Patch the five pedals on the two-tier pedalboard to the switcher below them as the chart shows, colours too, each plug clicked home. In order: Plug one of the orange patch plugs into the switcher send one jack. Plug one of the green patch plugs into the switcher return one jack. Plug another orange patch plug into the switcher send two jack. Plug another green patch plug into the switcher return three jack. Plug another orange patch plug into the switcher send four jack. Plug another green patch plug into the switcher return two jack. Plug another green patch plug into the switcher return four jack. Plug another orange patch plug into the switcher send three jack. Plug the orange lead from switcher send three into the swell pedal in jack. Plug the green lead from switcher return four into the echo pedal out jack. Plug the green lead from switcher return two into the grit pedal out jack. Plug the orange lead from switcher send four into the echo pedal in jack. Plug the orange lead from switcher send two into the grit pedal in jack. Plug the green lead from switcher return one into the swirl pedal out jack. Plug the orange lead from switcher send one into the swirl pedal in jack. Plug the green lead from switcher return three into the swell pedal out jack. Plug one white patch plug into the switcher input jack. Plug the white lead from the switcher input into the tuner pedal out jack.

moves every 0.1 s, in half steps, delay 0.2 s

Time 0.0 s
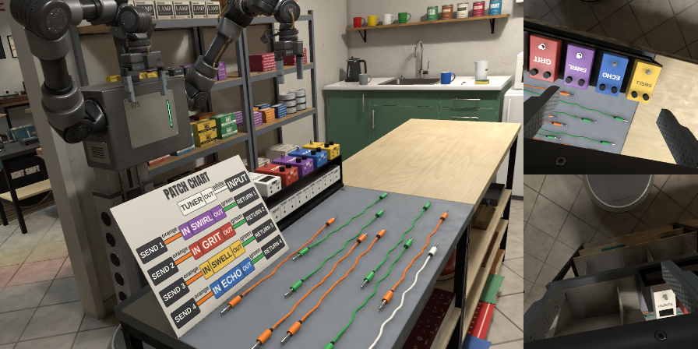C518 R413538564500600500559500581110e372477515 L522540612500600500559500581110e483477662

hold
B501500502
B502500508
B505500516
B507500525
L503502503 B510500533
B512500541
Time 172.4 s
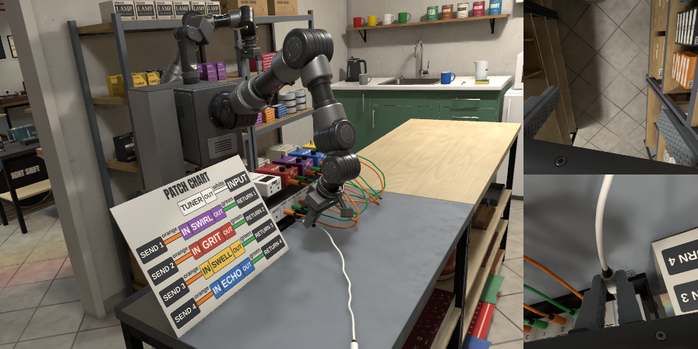C518 R518630523460584535434500425013e530511529 L486547769500600500440500580110e427484746

R479508530
R491504514500500500500
hold
L500500500
hold
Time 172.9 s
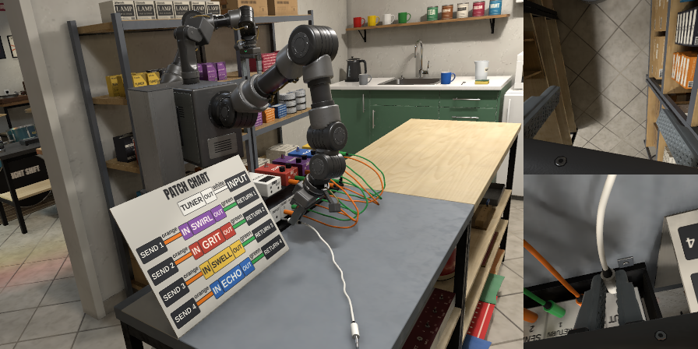C518 R512632531457585532440500420013e532510531 L486547769500600500440500580110e427484746

hold
R495496505500500498500
R488494509498500498500
R485496513
R482498514
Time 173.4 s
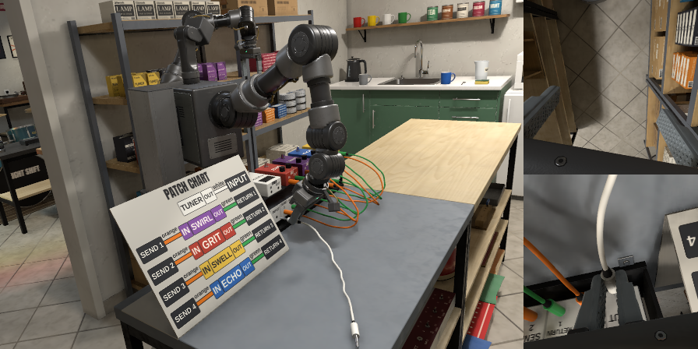C518 R511631532458585531440500420013e531509532 L486547768500600500440500580110e427484746

R480500516
R475500519
R468498525
R463498528
R468498525
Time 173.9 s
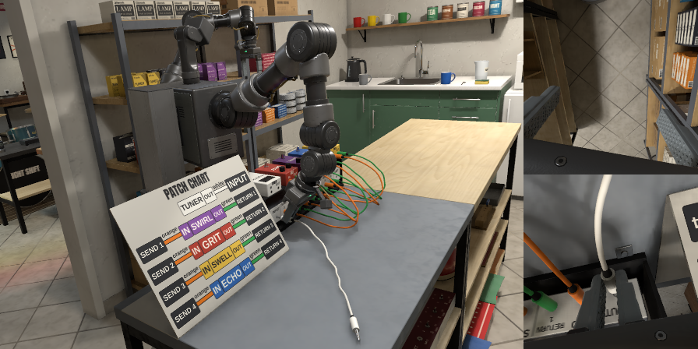C518 R506631536458586530441500420013e531507532 L486547768500600500440500580110e427484746

R470498524
R482498516
R485498513
R492498508
R500498502
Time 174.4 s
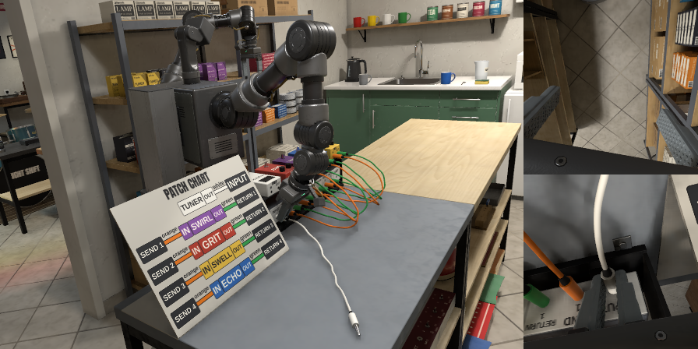C518 R503632537459586530441500420013e530507532 L487547768500600500440500580110e427484746

R502496500
hold
hold
R502498500502500500515
hold
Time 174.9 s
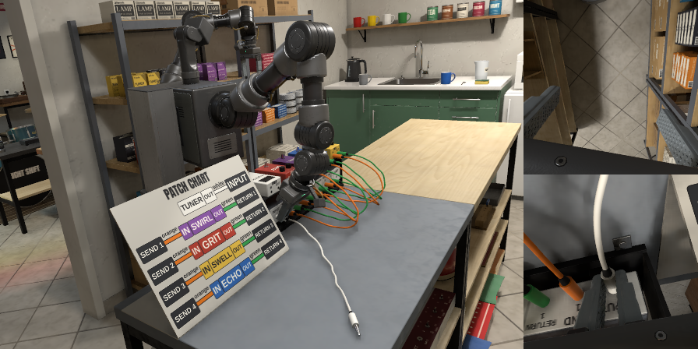C518 R503632537458586531440500420013e530508532 L486547768500600500440500580110e427484746

hold
hold
hold
hold
R511490488
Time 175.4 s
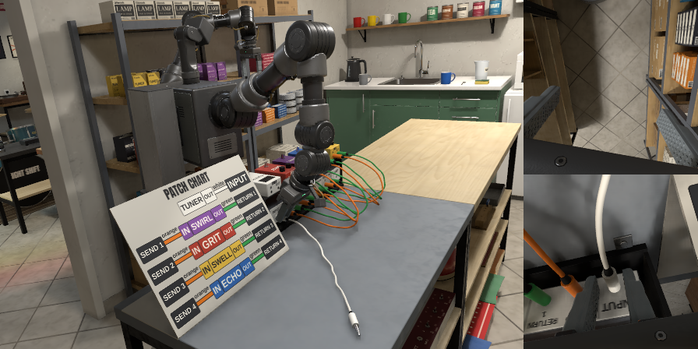C518 R504631538458585531440500420028e530507532 L486547769500600500440500580110e427484746

R522480476500498500500
R535472455500486500500
R540470433500470500500
R541472417500454500500e538498539
R539478410500444502500
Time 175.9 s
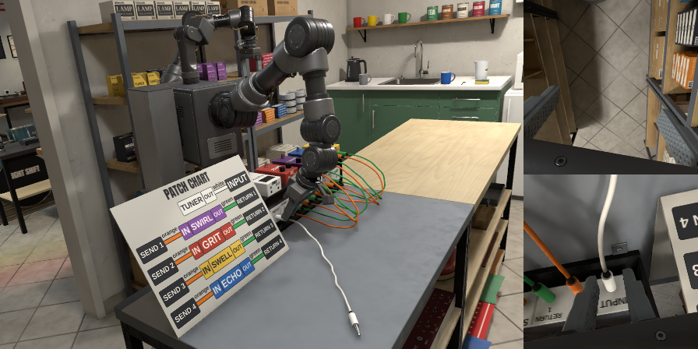C518 R510626529455585527449500414028e531505535 L486547769500600500440500580110e427484746

R534484405500440502500
R530488404500440500500
R524492401500438500500
R523494399498438500500
R523498397498438500500
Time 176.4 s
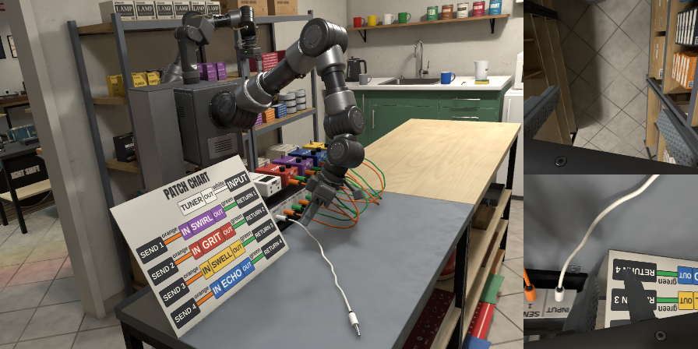C518 R519622505447585502498501400028e542509544 L486547769500600500440500580110e427484746

R523502399498438500500
R521506398500438500500
R519506398500438500500
R519508398498438500500
R519512398498438498500
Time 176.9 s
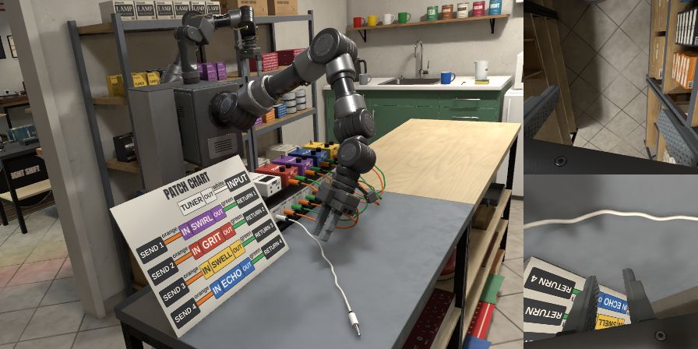C518 R526623479454585474550501413028e548517544 L486547769500600500440500580110e427484746

R519514400498438498500e500538471
R516516401498438498500
R516520403498440500500
R515526405500440500500
R516530409500438498500
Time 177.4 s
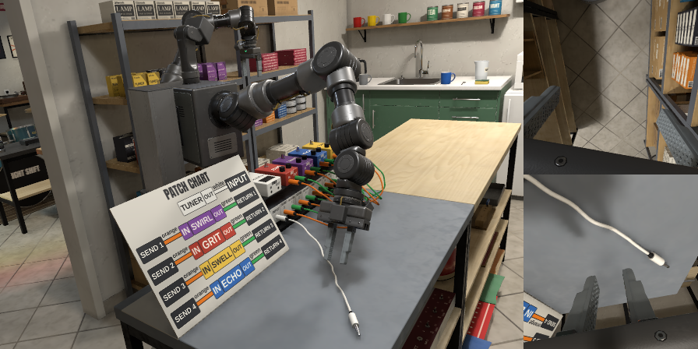C518 R531626454474585454588500452028e547527536 L486547769500600500440500580110e427484747

R514534419498440498500
R511532443498448498500
R505526468498460498500
R503514488500476498500
hold
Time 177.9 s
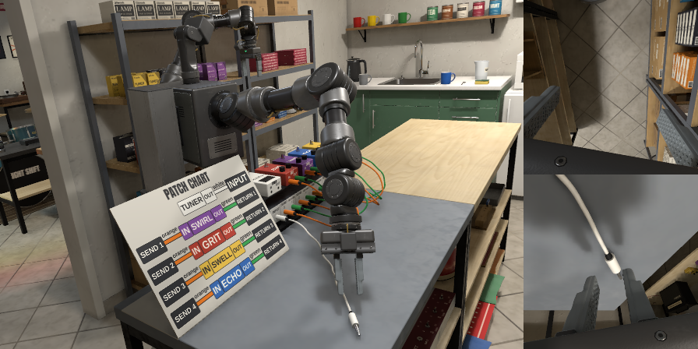C518 R535634437498585447600500497028e542538525 L486547768500600500440500580110e427484747

hold
hold
hold
hold
R497520485
R494540472498498500500
